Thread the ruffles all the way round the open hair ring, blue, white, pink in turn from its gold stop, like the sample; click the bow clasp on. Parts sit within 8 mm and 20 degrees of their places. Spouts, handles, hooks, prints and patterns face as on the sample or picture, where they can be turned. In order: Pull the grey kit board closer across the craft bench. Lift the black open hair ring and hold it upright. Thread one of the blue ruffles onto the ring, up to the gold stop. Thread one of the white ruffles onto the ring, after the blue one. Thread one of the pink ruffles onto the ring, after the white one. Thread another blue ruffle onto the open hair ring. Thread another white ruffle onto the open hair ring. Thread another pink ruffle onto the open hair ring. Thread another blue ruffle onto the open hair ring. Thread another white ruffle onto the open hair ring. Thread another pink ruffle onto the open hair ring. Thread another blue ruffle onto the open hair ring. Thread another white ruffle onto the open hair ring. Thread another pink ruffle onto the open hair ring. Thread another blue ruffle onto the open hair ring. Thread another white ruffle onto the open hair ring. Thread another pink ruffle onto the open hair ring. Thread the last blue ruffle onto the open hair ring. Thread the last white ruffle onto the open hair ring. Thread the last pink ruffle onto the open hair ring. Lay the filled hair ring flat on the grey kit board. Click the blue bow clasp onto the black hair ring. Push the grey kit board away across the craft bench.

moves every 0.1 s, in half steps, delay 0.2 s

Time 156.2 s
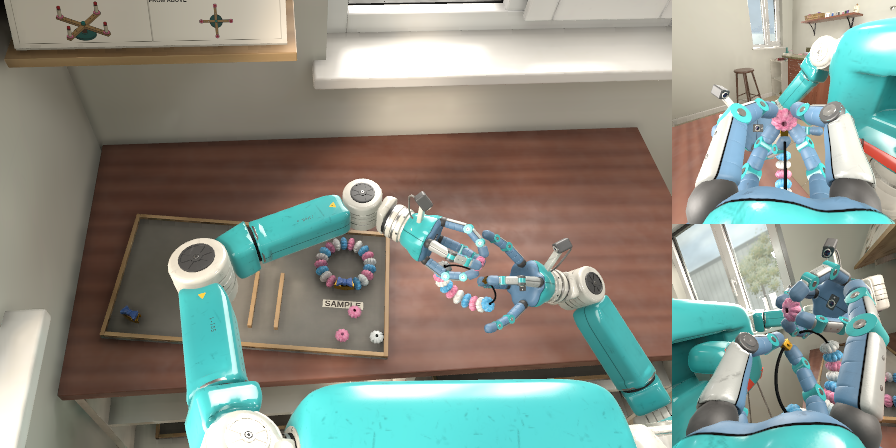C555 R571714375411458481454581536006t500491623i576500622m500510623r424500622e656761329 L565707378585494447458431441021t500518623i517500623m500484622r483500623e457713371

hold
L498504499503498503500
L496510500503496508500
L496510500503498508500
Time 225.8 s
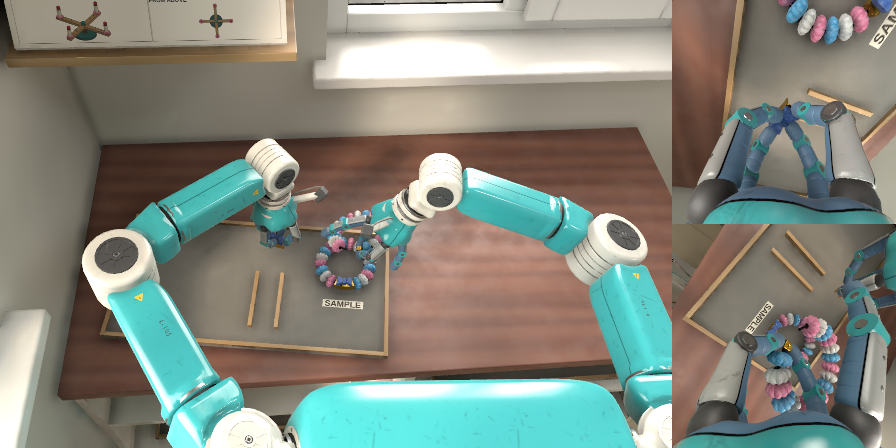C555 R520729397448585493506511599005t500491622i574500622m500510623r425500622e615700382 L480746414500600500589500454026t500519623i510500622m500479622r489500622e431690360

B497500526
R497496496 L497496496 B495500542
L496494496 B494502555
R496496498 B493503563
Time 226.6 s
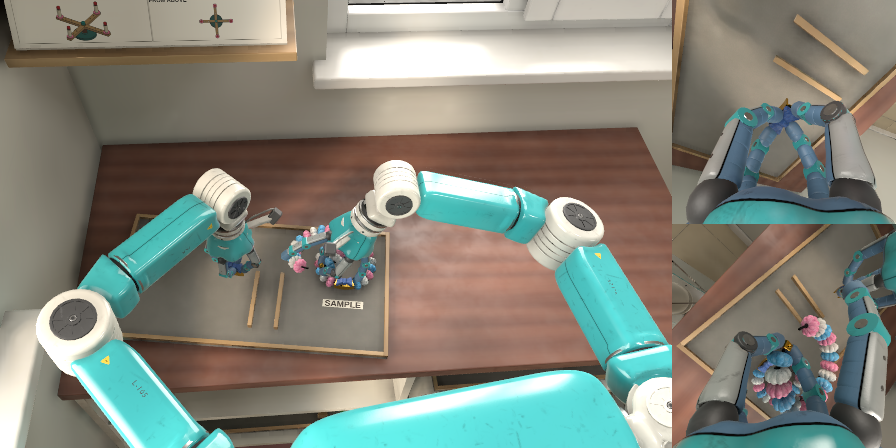C555 R499729385451585482484511598006t500492622i574500622m500511623r425500622e593700392 L457746391500600500597500476026t500519623i510500622m500479622r489500622e420690325

Rt500506498i501500500m500486492r499500500 B495515556
B497517545
R501498499 B500518527
R504498502 L504498502
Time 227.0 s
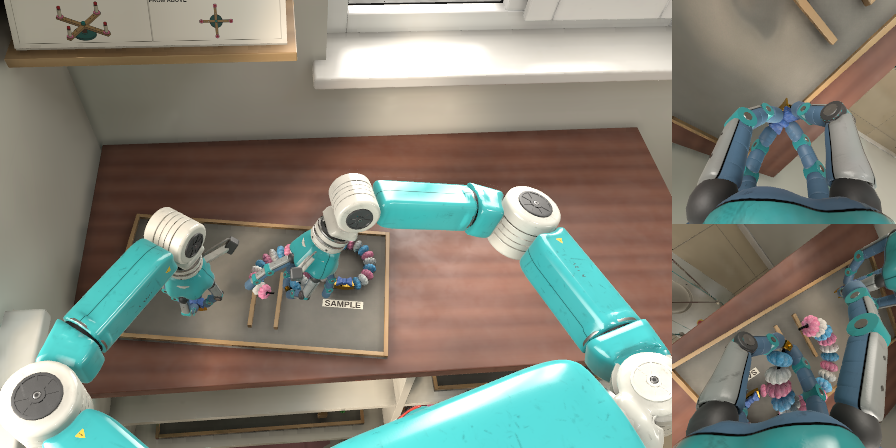C555 R487729374455586474468511594006t500492622i575500622m500511623r425500622e580700395 L444746374500600500600500491026t500519623i511500622m500479622r489500623e418690305

L503496500
hold
R502496499
hold
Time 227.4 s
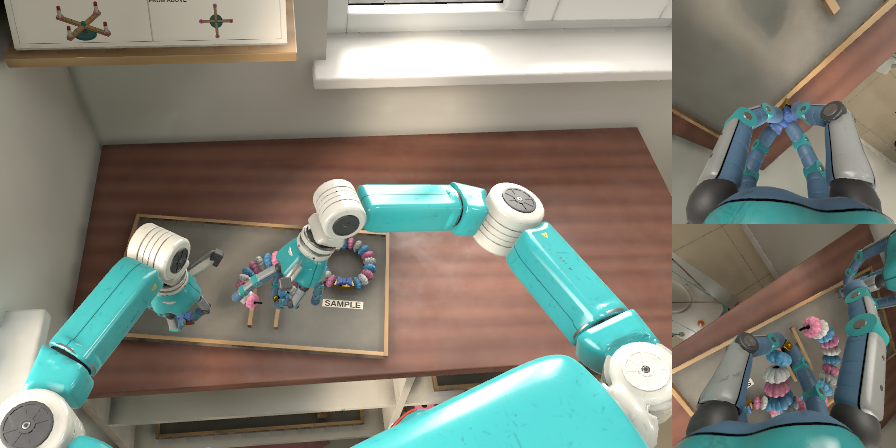C555 R485729371456586473465511593006t500491623i576500622m500510623r424500622e578700396 L442746370500600500600500495026t500519623i511500622m500479622r489500623e419690301

R502496499 Li496499498m499510496
hold
hold
B500500500
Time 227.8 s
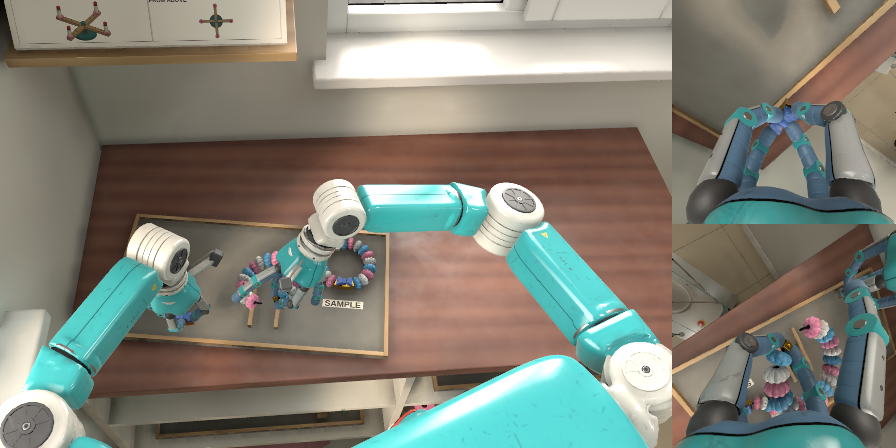C555 R485729371456586473465511593006t500491623i576500622m500510623r424500622e578700396 L442746370500600500600500495026t500519623i511500622m500479622r489500623e419690301

R497498503
R490498506503500500500
R481510521507502499500 L503498503
R477536528511502498500
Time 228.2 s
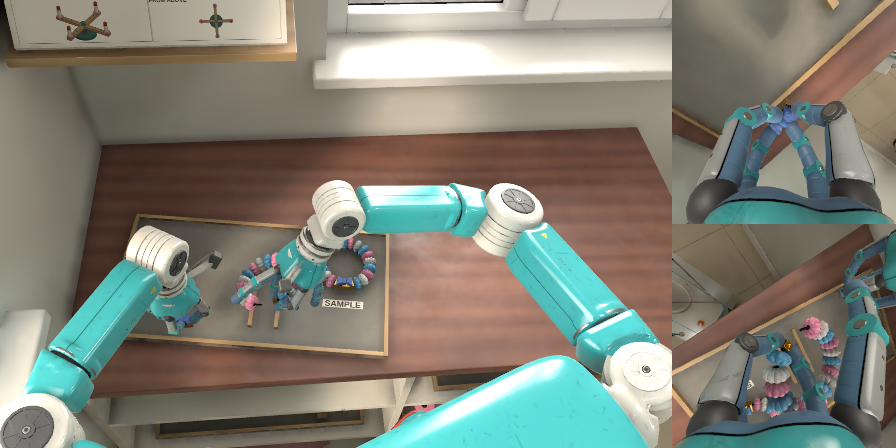C555 R484729371456586473465511593006t500491623i576500622m500510623r424500622e576700395 L442746368500600500600500495026t500519623i511500622m500479622r489500623e419690300

R479552521516502500500 L503496500
R488562508516502500500
R496562501513502499500 L500496497
R497548500508502501500
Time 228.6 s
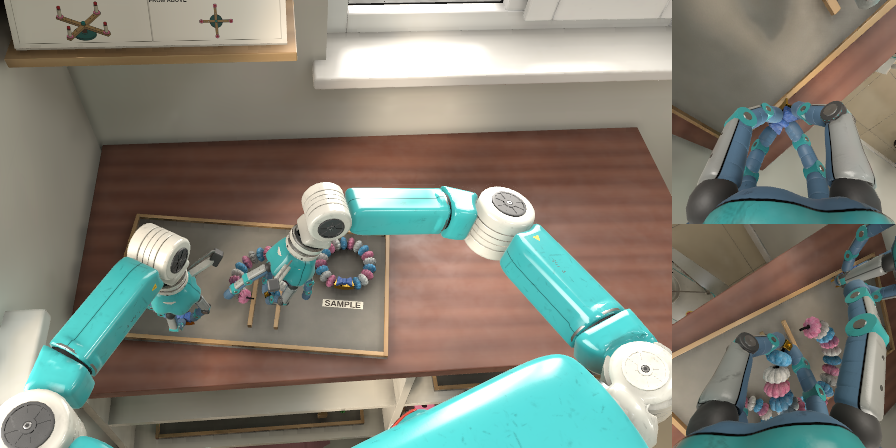C555 R480736377456588480466505594006t500491623i576500622m500510623r424500622e574701394 L442746370500600500600500495026t500519623i511500622m500479622r489500623e419690301

R499530498506502500500 L499498496
R499512496
hold
hold
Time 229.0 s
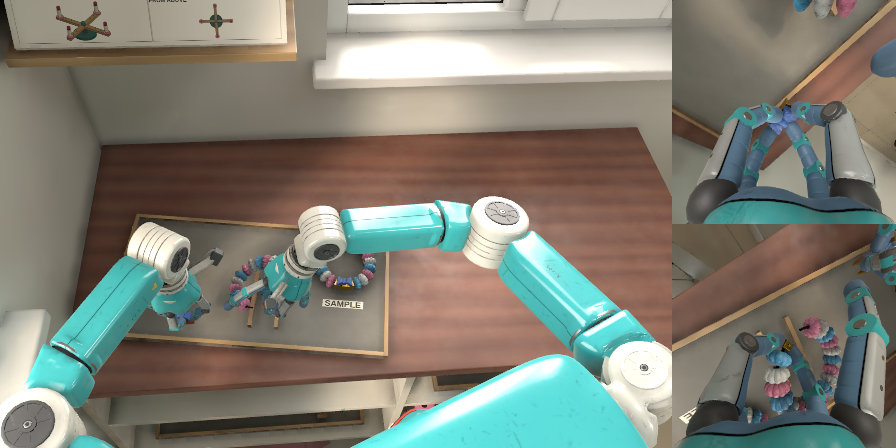C555 R479747378456589487468498595006t500491623i576500622m500510623r424500622e574706393 L442746370500600500600500495026t500519623i511500622m500479622r489500623e419690302

hold
L500496497
L500496497
R502496499
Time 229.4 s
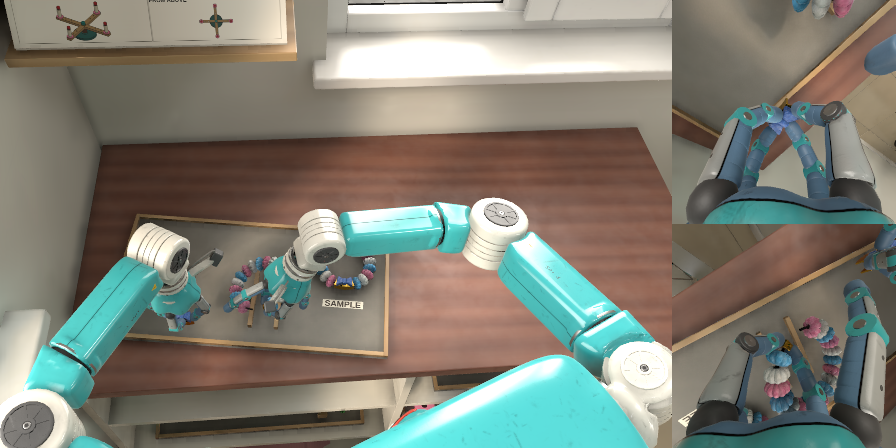C555 R479748377456589487468498595006t500491623i576500622m500510623r424500622e573706393 L442746370500600500600500495026t500519623i511500622m500479622r489500623e419690302

hold
hold
hold
hold
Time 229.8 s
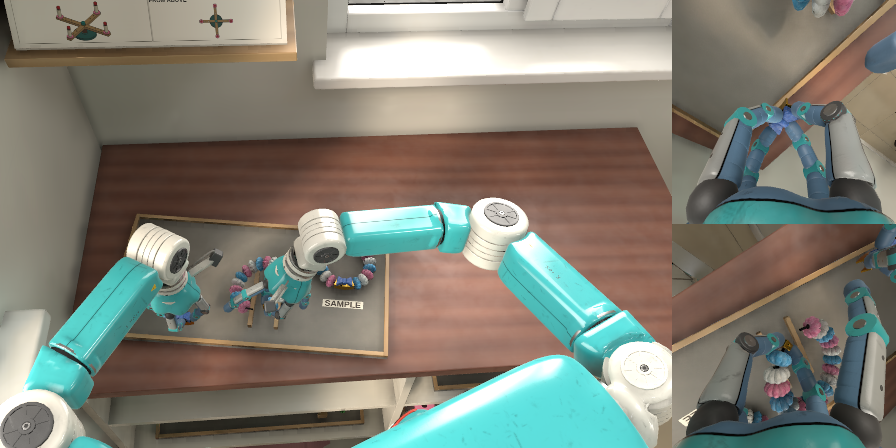C555 R479748377456589487468498595006t500491623i576500622m500510623r424500622e574706393 L442746370500600500600500495026t500519623i511500622m500479622r489500623e419690301

R502498499502500499500
R500510497503500495500
R499522498504500489500t500505497m500487493
R499532498505500485500m500488493
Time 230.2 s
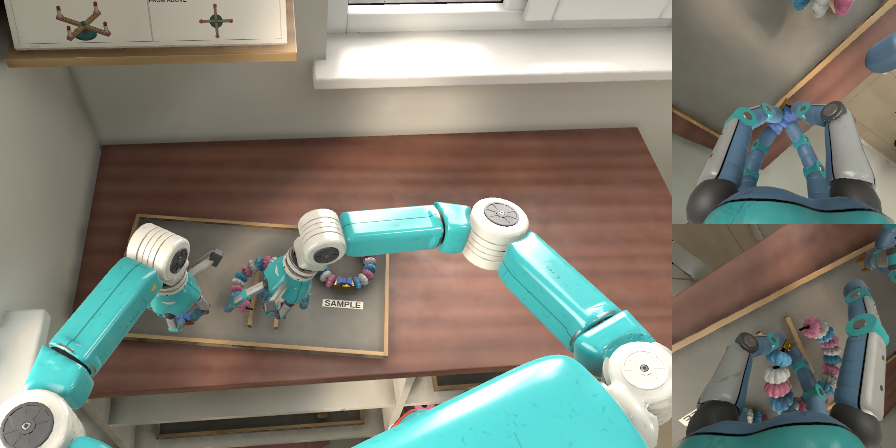C555 R479748377457589487468498595006t500491623i576500622m500510623r424500622e573706393 L442746370500600500600500495026t500519623i511500622m500479622r489500623e419690301

R500534497507500483500t500504497
R503526497507500483500t500504498m500489494
R504518499507500483500
R506514500507500481500
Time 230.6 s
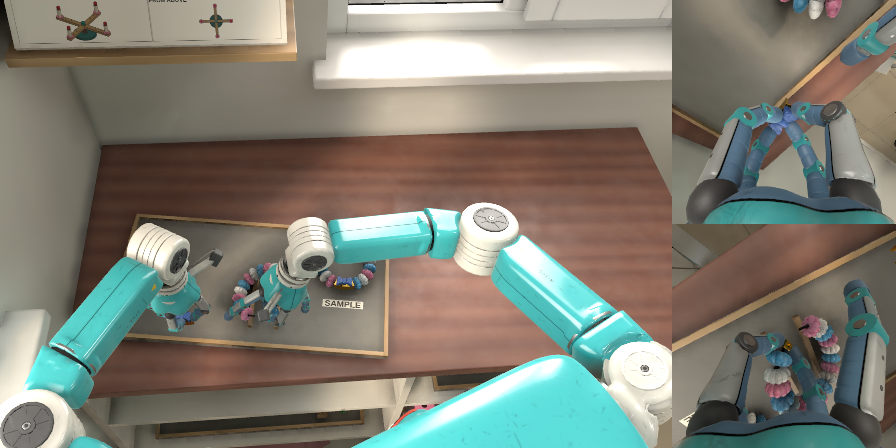C555 R479756377468594491468498595006t500491622i576500622m500510623r424500622e568707389 L442746370500600500600500495026t500519623i511500622m500479622r489500623e419690301

R504514499507500481500
R503514497507500483500
R502512499505502485500
Ri501500499m500491495r499500500
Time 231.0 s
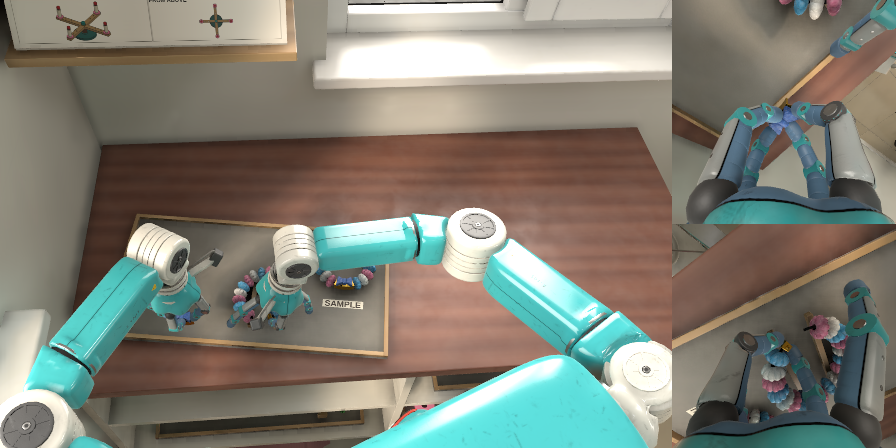C555 R480759378479598495467498594006t500491623i576500622m500510623r424500622e563705386 L442746370500600500600500495026t500519623i511500622m500479622r489500623e419690301

hold
hold
hold
Rt500504498m500494497
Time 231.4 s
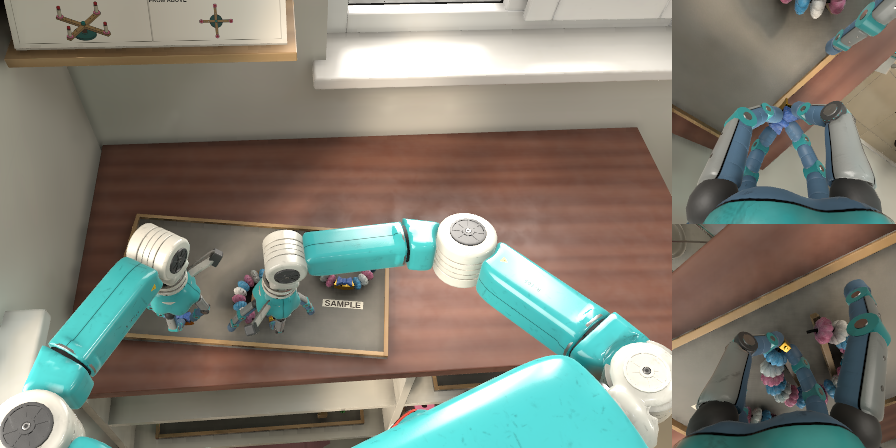C555 R480761378486599497468498595006t500490623i576500621m500509623r423500622e560705383 L442746370500600500600500495026t500519623i511500622m500479622r489500623e419690301

R502496499t500501499m500499499
Rt500499500m500501500
R502492499t500497500m500502500
R504476499t500496500m500503500e502480506
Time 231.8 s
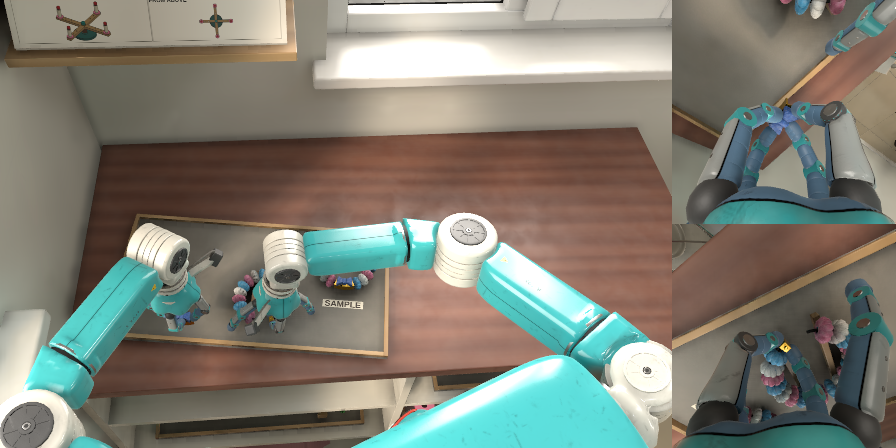C555 R480761378486599497468498595007t500490623i576500621m500510623r423500622e560705384 L442746370500600500600500495026t500519623i511500622m500479622r489500623e419690301

R507460499m500503500e505472509
R512450508497502500500t500497500i508500496m500503500r492500496
R515448517493510501500t500504500i520500487m500496500r480500487
R517460525480528504500i518500488
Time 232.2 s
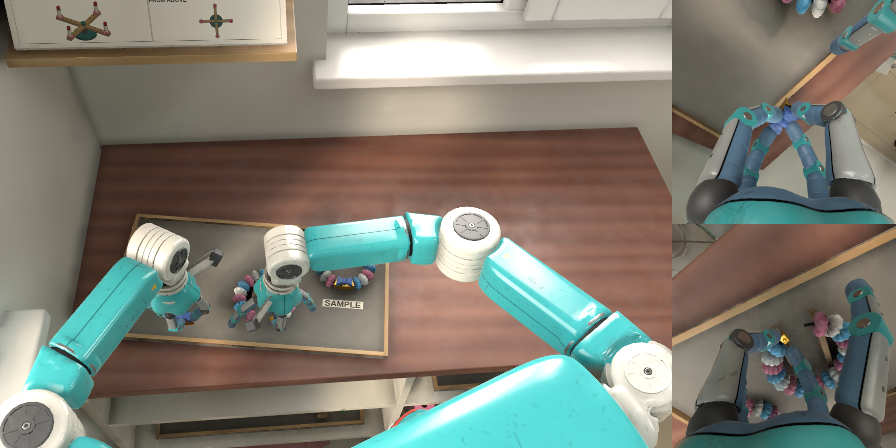C555 R481757378486599497468498595013t500486623i576500621m500513623r423500622e561702385 L442746370500600500600500495026t500519623i511500622m500479622r489500623e419690301

R515474529466546506500t500505500
R519484537458556507500t500505500m500495500
R521484542457558509500t500505500m500495500 L504496499
R524484543457558509500t500505500m500495500 L517496501
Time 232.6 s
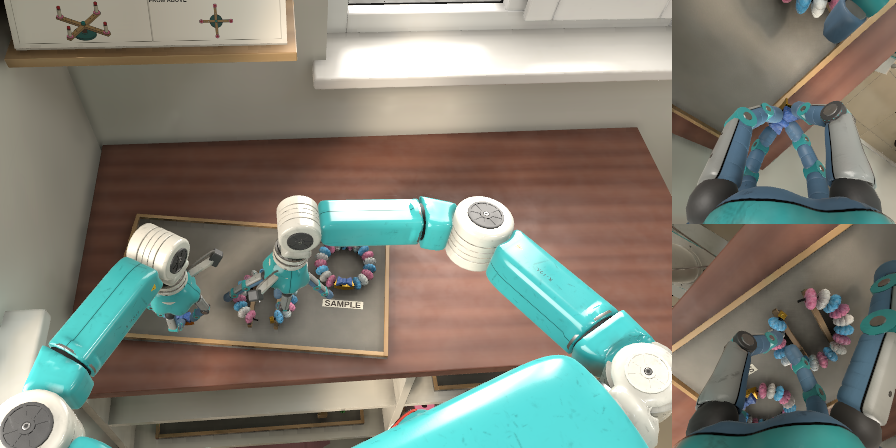C555 R484748384480597483492516598006t500490623i595500609m500510623r406500610e568702390 L442746370500600500600500495026t500519623i511500622m500479622r489500623e419690301

R524486543457558509500m500498499 L537496502
R524486543457558509500t500504497i499500501m500493496r499500499 L566496506
R524486543457556509500t500509495i498500502m500487493r502500501e558528521 L593494509
R524486543457556509500t500508496i495500504r506500505 L606494511
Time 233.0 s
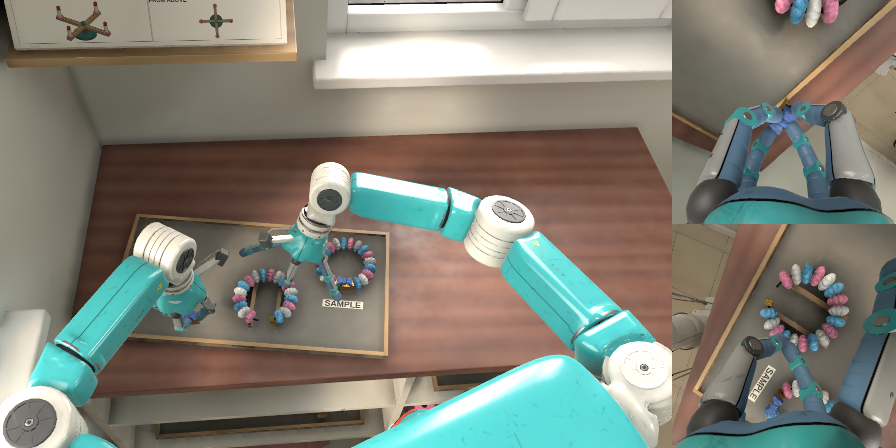C555 R489746393463586465531547583000t500495624i596500609m500506623r405500610e580709396 L447746371500600500600500495026t500519623i511500622m500479622r489500623e421690305

R522486540460554509500t500503499i495500504m500495498 L601494509
R516488531468544506500i495500504r502500501 L578494506
R512492519480528504500t500503498i496500503 L548496503
R505494506490514501500i496500503r499500499 L523498501
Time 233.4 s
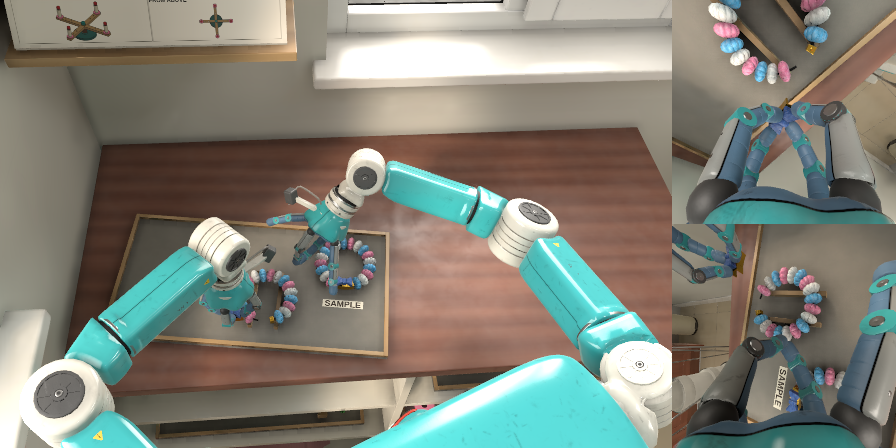C555 R493743401444573460553568551000t500495623i592500612m500505623r411500614e590714398 L466746373500600500600500495026t500519623i511500622m500479622r489500623e426690313

R502496499497504500500t500503498i496500503r497500497 L507496499
hold
Ri499500501m500496497
Rt500503498
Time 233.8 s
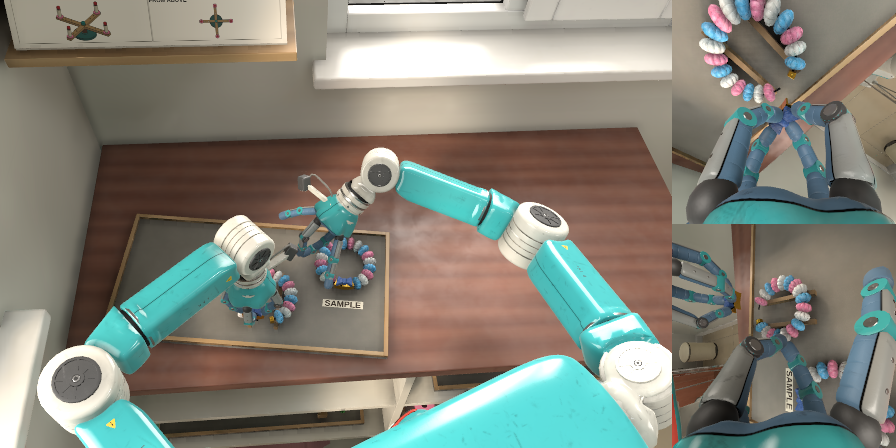C555 R494742404438568461558573536000t500495623i587500616m500505623r414500617e594716399 L473745374500600500600500495026t500519623i511500622m500479622r489500623e429690316

hold
hold
L500498497
Rt500502498
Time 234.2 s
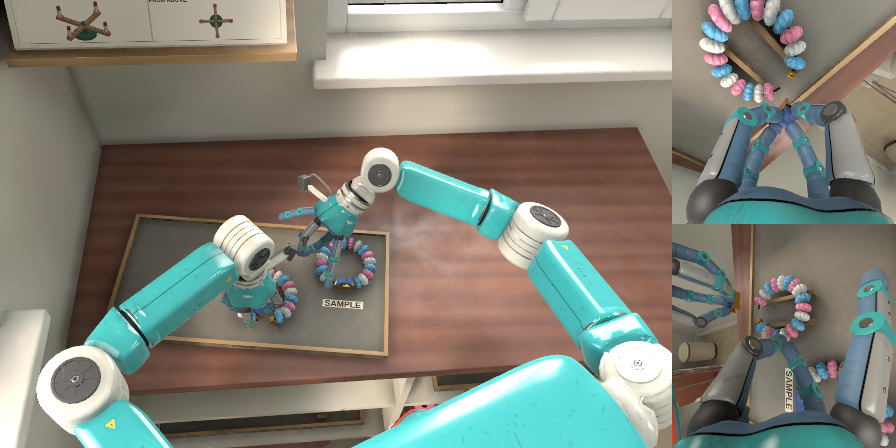C555 R494742404438568461558573536000t500495623i586500616m500505623r414500617e594716399 L473745374500600500600500495026t500519623i511500622m500480622r489500623e429690316

hold
hold
hold
L505508496516498500500
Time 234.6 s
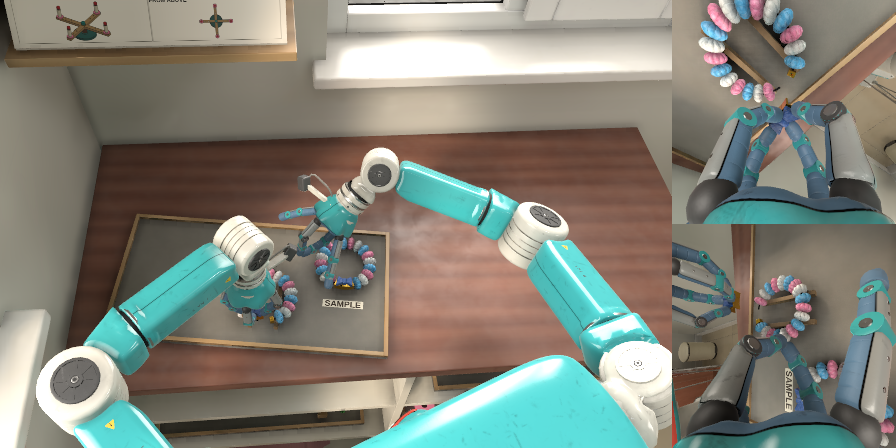C555 R494742404438568461558573536000t500495622i586500616m500505622r414500617e594716399 L473746374500600500600500495026t500519623i511500622m500479622r489500623e429690316

L510518494533494498500
L512520489540494500500
L515520490540494500500
L516522491538496498500
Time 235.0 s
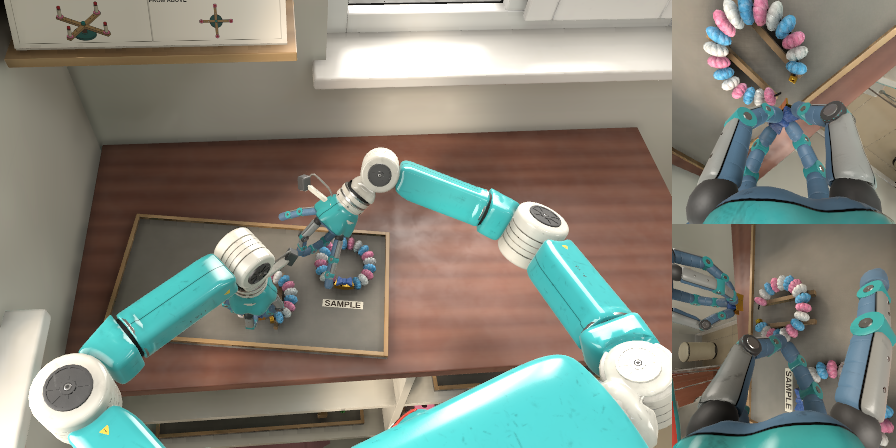C555 R494742404438568461558573536000t500494622i586500616m500505622r414500617e594716399 L474748373500599512600500497026t500519623i511500622m500479622r489500623e426692313

L513522494536496498500
L508520493524498500500
L505516496511500501500
L502512499
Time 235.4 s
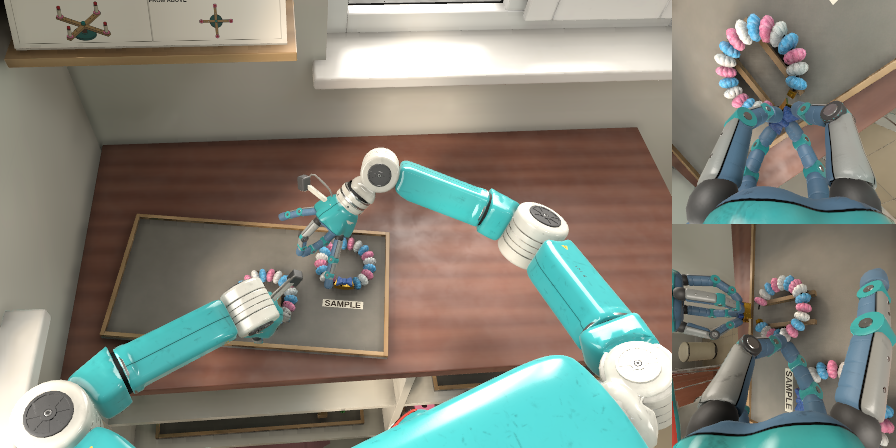C555 R494742404438568461558573536000t500494622i586500616m500505622r414500617e594716399 L476753372500592539600500501026t500519623i511500622m500479622r489500623e421697306

L500508500
L500502503
L501498507
L501496507497500500500
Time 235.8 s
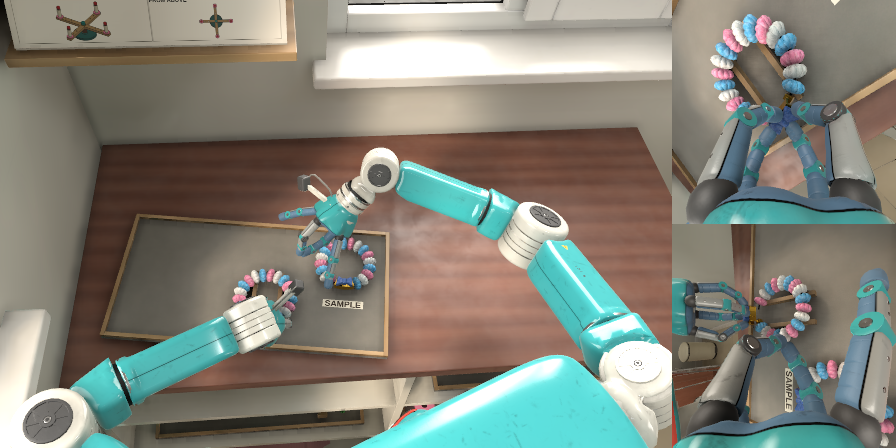C555 R494742404438568461558573536000t500494622i586500616m500505622r414500617e594716399 L477756372500590544600500501026t500519623i511500622m500479622r489500623e421700305

L501496507492498499500
Rm500497498 L499496508482498500500
L501496510474500501500
L501496510470500499500
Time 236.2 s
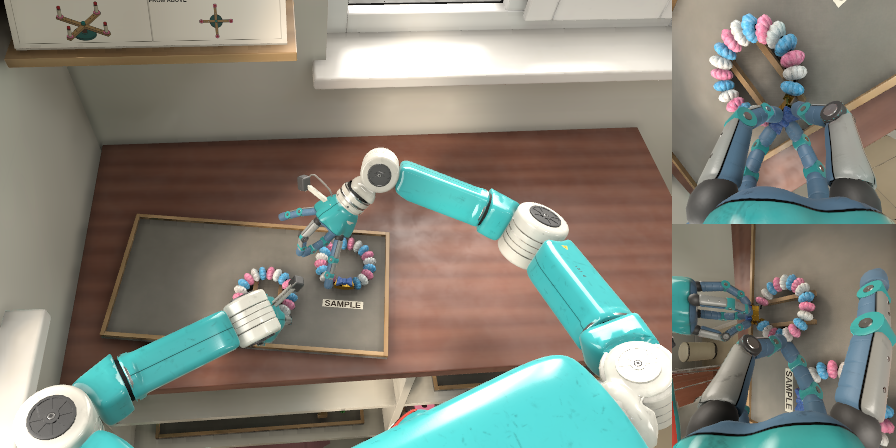C555 R494742404438568461558573536000t500494622i586500616m500505622r414500617e594716399 L477756374500591541600500501026t500519623i511500622m500479622r489500623e422699306

L499496508467500499500
L499498508469500501500t500492497m499510496r507499497
L502500509470500499500t500491496i494500498m499512495r508499496
Rt500502499 L501502507476500500500t500490495i493500497m499513494r510499495
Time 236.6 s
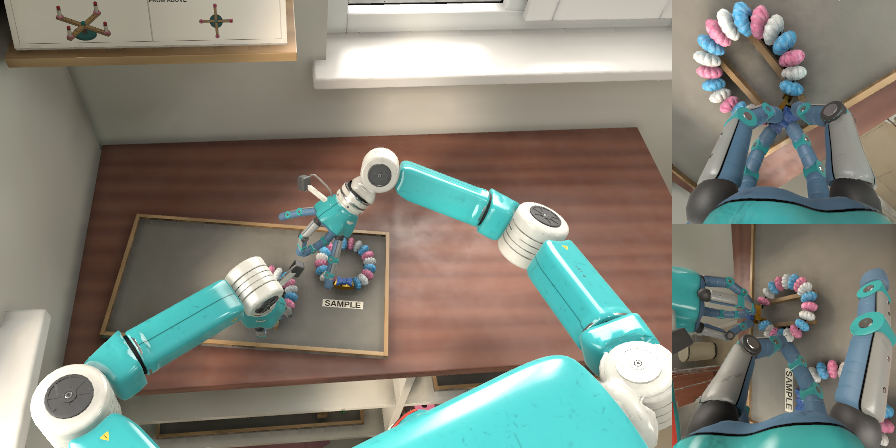C555 R494742404438568461558573536000t500495622i586500616m500505622r414500617e594716399 L477756376500598518600500501026t500519623i511500622m500479622r489500623e428696315

L501504504482500500500m499514494r511499495
L501506502490500501500m499514494r511499495
L502508499496500501500m499514494r511499495
Li493499497m499514493r511499494
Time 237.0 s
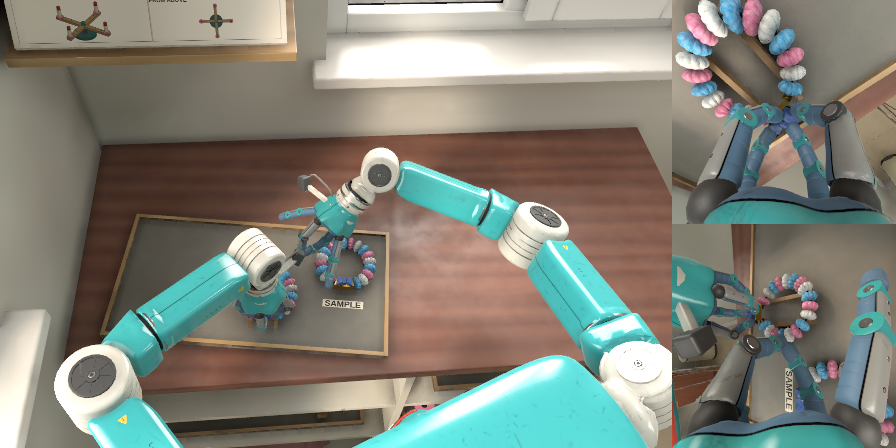C555 R494742404438568461558573536000t500494622i586500616m500505622r414500617e594716399 L477756377500600501600500501025t500518622i510500622m500479622r489500623e432696320

Li494499497m499514493r511499494
Li494499497m499514493r511499494
Li494499497m499514493r511499494
Lt500491496i493499497m499514493r511499494
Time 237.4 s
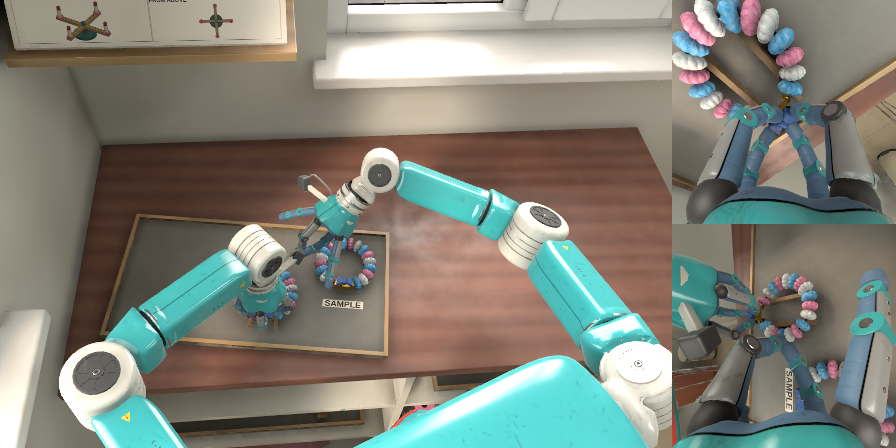C555 R494742404438568461558573536000t500494622i586500616m500505622r414500617e594716399 L477756377500600501600500501026t500518622i510500622m500479622r489500623e432696320

Li493499497m499514493r511499494
Li493499497m499514493r511499494
Li493499497m499514493r511499494
Li494499498m499514494r511499494
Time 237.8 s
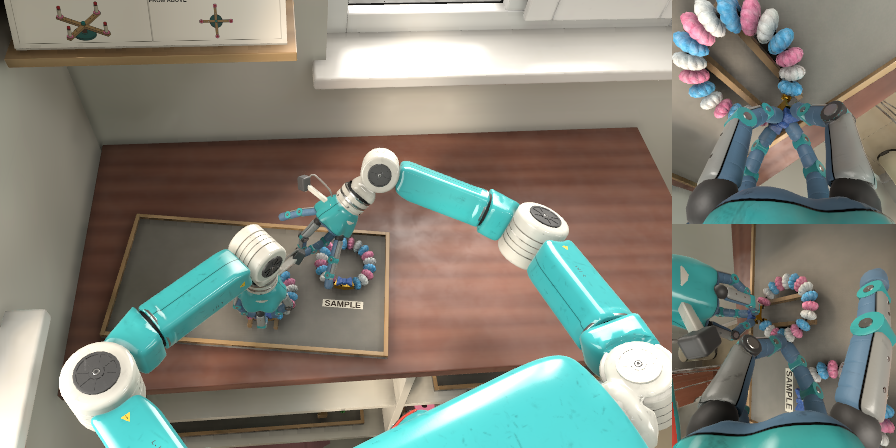C555 R494742404438568461558573536000t500494622i586500616m500505622r414500617e594716399 L477756377500600501600500501026t500518622i510500622m500479622r489500623e432696320

Li494499498m499514494r511498494
Li493499497m499515494r511498494
Li494499497m499515493r511498494
Li494499497m499515493r511498494
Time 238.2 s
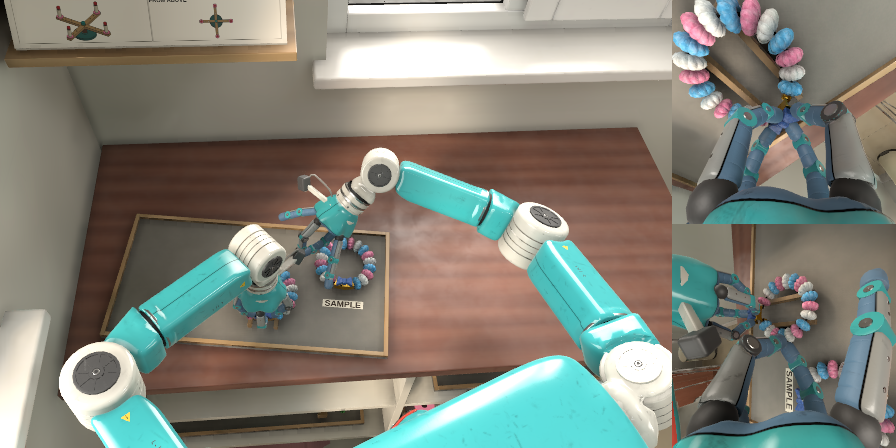C555 R494742404438568461558573536000t500494622i586500616m500505622r414500617e594716399 L477756377500600501600500501026t500518622i510500622m500479622r489500623e432696320

Li494499497m499515493r511498494
Li493499498m499515494r511498494
Li493499498m499515494r511498494
Li493499497m499515493r511498493
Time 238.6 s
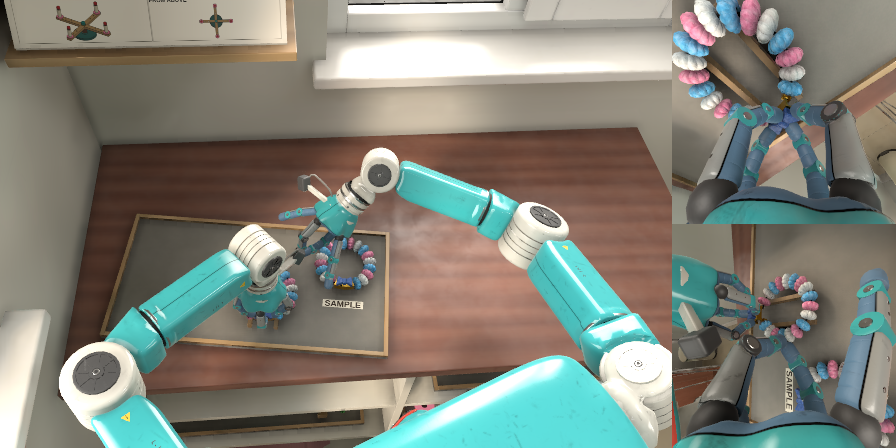C555 R494742404438568461558573536000t500494622i586500616m500505622r414500617e594716399 L477756377500600501600500501026t500518622i510500622m500479622r489500623e432696320

Li494499497m499515493r511498494
Li494499497m499515493r511498494
L500508497i494499497m499515493r511498494
Rm500496498 Li494498497m499515493r512498494
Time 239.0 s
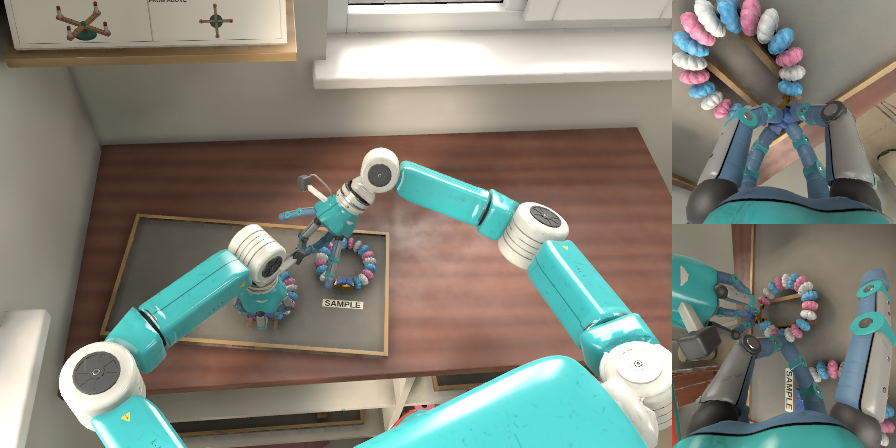C555 R494742404438568461558573536000t500494622i586500616m500505622r414500617e594716399 L477756377500600501600500501026t500518622i510500622m500479622r489500623e432696320

Li494498497m499515493r512498494
Li493498497m499515493r512498494
Li493498498m499515493r512498494
Li494498498m499515493r512498494
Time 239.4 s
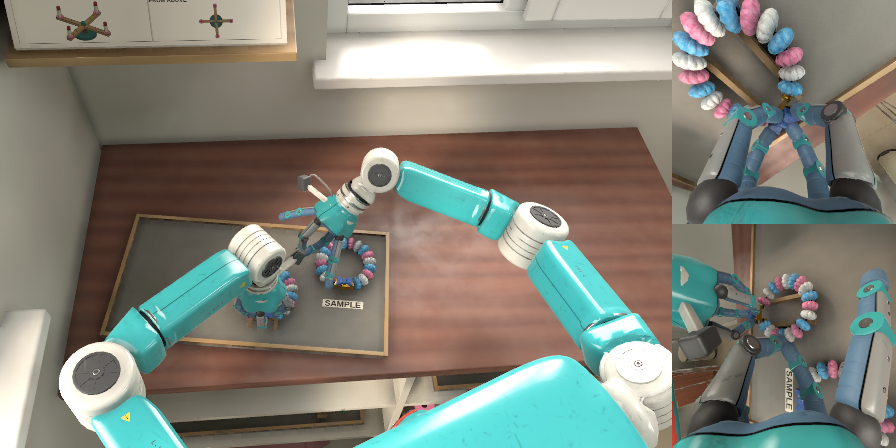C555 R494742404438568461558573536000t500494622i586500616m500505622r414500617e594716399 L477756377500600501600500501026t500518622i510500622m500479622r489500623e432696320

Li494498497m499515493r512497493
Li494498497m499515493r512497493
Li494498497m499515493r512497493
Lt500492497i494498497m499515493r512497494
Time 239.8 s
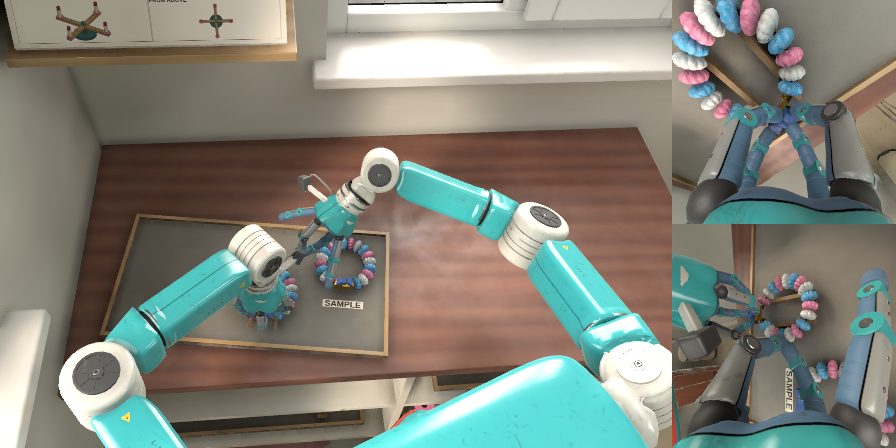C555 R494742404438568461558573536000t500494622i586500616m500505622r414500617e594716399 L477756377500600501600500501026t500518622i510500622m500479622r489500623e432696320

Li494498498m499515493r512497494
Li494498498m499515493r512497494
Li494498497m499515493r512497493
Li494498497m499515493r512497493
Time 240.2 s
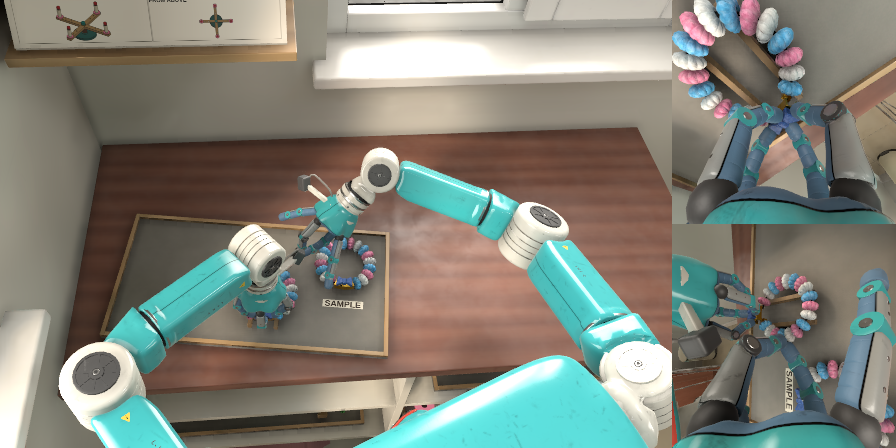C555 R494742404438568461558573536000t500494622i586500616m500505622r414500617e594716399 L477756377500600501600500501026t500518622i510500622m500479622r489500623e432696320

Li494498497m499515493r512497493
Li494498497m499515493r512497493
Li494498497m499515493r512497493
Li494498498m499515493r512497494
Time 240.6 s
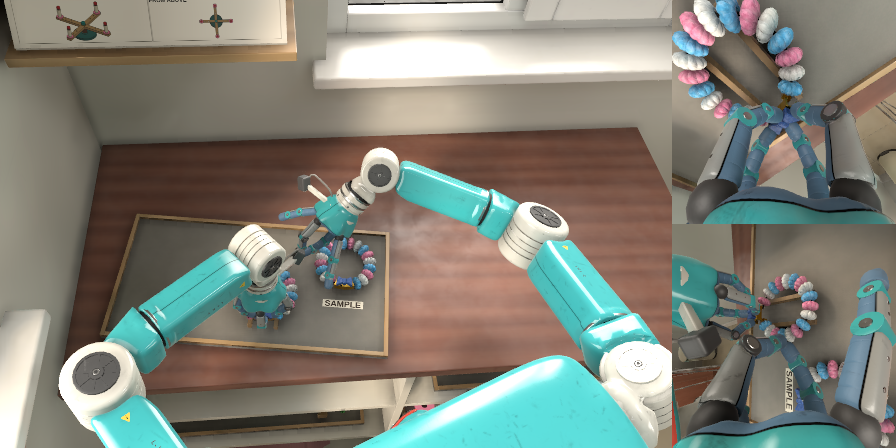C555 R494742404438568461558573536000t500494622i586500616m500505622r414500617e594716399 L477756377500600501600500501026t500518622i511500622m500479622r489500623e432696320

Li493498498m499515493r512497494
Li493498498m499515493r512497494
L500506497i494498497m499515493r512497493
L500502497i494498497m499515493r512497493
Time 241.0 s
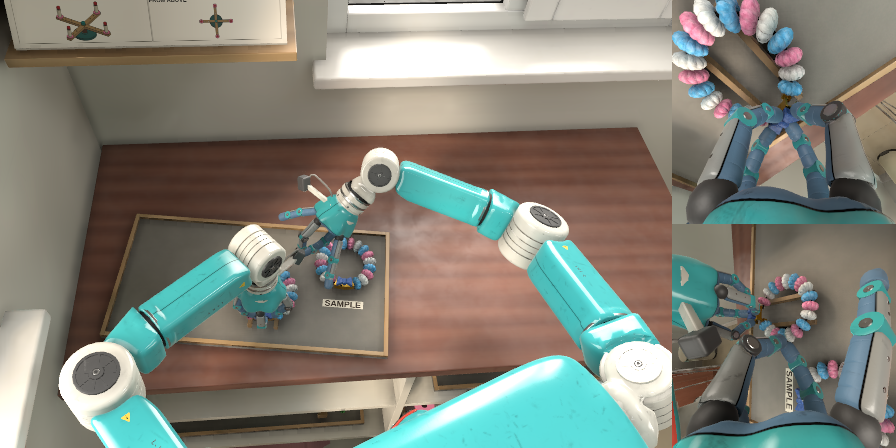C555 R494742404438568461558573536000t500494622i586500616m500505622r414500617e594716399 L477756377500600501600500501026t500518622i510500622m500479622r489500623e432696320

L500498497i494498497m499515493r512497493
L500494497i493498497m499515493r512497494
L500492497i493498497m499515493r511497494
L500488500t500494497i496499498m500510496r508497496
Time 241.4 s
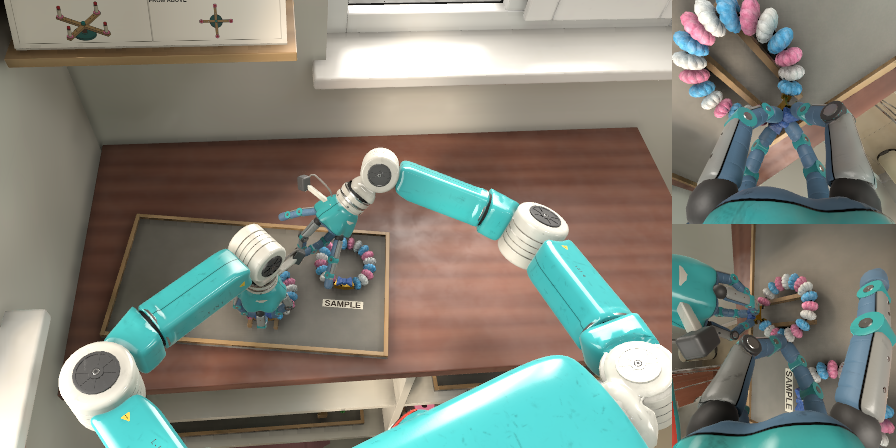C555 R494742404438568461558573536000t500494622i586500616m500505622r414500617e594716399 L477755377500600500600500501026t500519622i511500622m500479622r489500623e432696320

L497480497i496499498r507497496
L491468492i496499498r507497496
L487460488500500500500i496499498r508497496
L487458488i496499498r508497496
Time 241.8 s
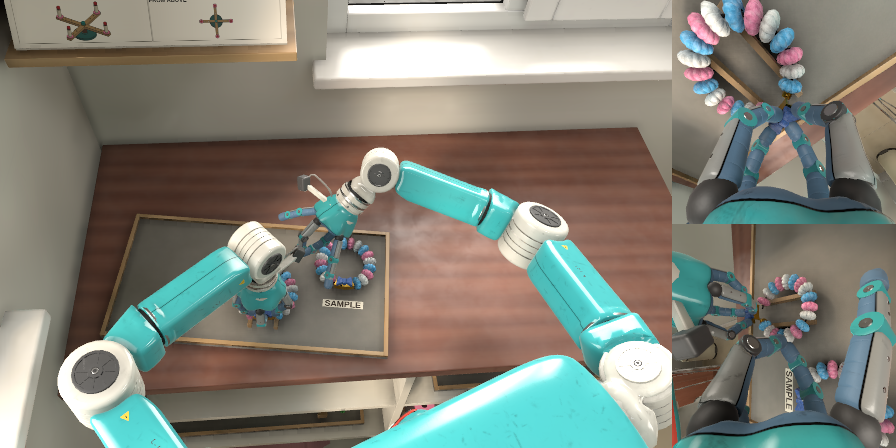C555 R494742404438568461558573536000t500494622i586500616m500505622r414500617e594716399 L476752377500600500600500501026t500519622i511500622m500480622r489500623e432694319

L489468491i496499498r508497496
Li496499498r508497496
L500494497i496499498r508497496
Li496499499r508497497
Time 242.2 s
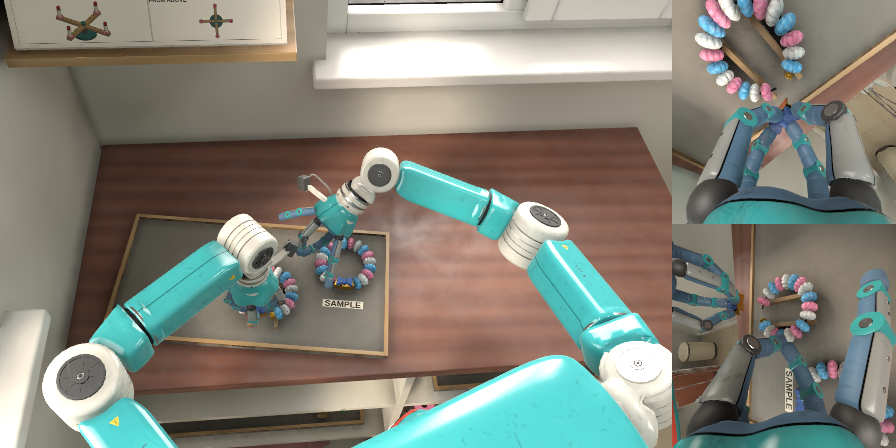C555 R494742404438568461558573536000t500494622i586500616m500505622r414500617e594716399 L474746375500600500600500501026t500519622i511500622m500480622r489500623e430691317

Li496499499r508497497
L502504499507498499500i496499498r508497496
L506514498524500500500i496499498r508497496
L509520495535500501500i496499498m500511496r508497496
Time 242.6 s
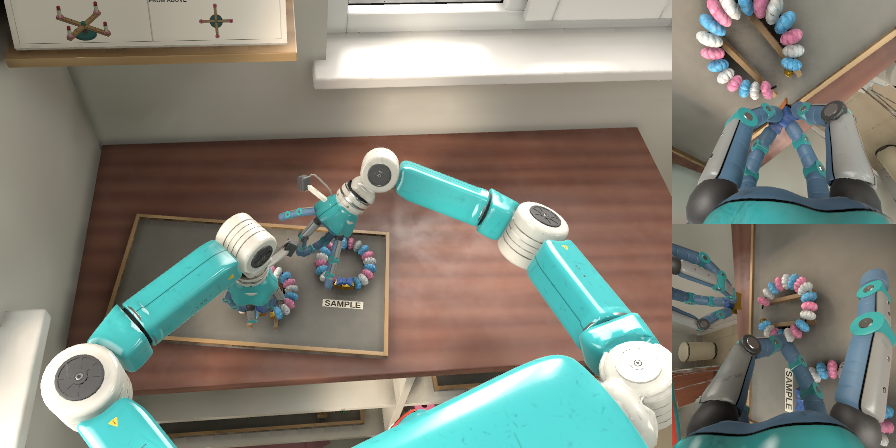C555 R494742404438568461558573536000t500494622i586500616m500505622r414500617e594716399 L474745375500600501600500501026t500519622i511500623m500479622r489500623e429691316

L512522492538500501500i496499498r507497496e475512469
L512522495538500501500i496499498r507497496
L512522495540500500500t500494498i496499498r508497496
L509522495531500499500i496499498r508497496
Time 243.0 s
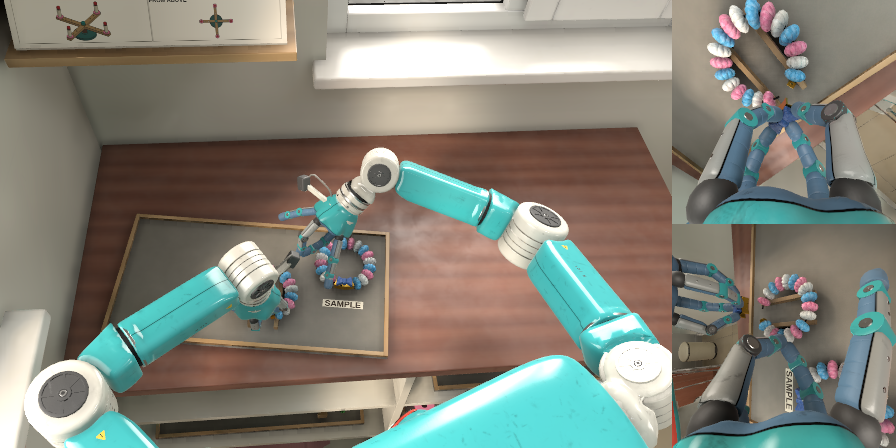C555 R494742404438568461558573536000t500494622i586500616m500505622r414500617e594716399 L475750375499598522600500502026t500519622i511500623m500479622r489500623e425693311

L506518498517502498500i496499497r508497496
L503514500i496499497r507497496
L500510500i496499498r507497496
L498504501i496499498r507497496
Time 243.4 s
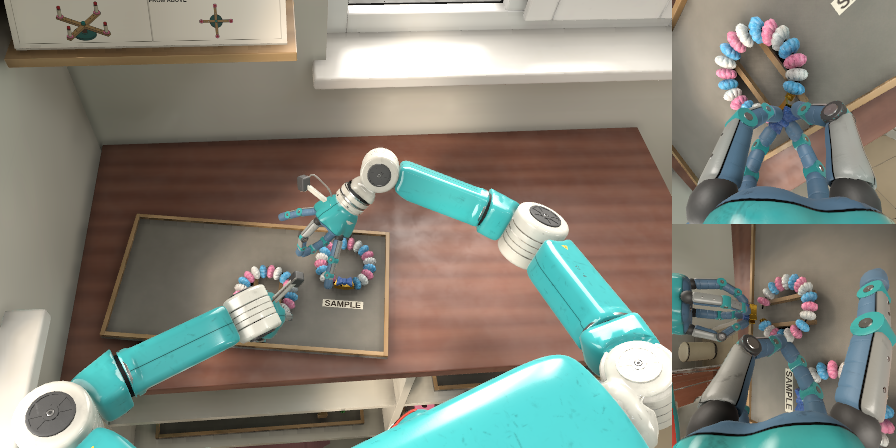C555 R494742404438568461558573536000t500494622i586500616m500505622r414500617e594716399 L477755375500590543600499501026t500519623i511500622m500480622r489500623e421698306

L500500503i496499498r507497496
Lt500493497i496499498r507497496
L501498502501500502500i496499498r507497496
L501496502i496499498r507497496
